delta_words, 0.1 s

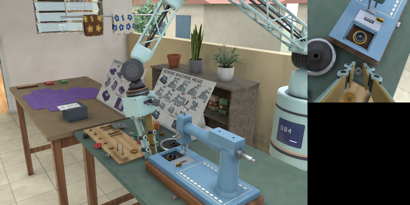R -16 562 1032, 19 97 -14, -58 0 -81, 24. Base. Camera 610, 0 32 95, 100 1 0

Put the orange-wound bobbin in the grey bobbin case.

R right 10 up 43 near 6 cw 3 close 6 B500500500
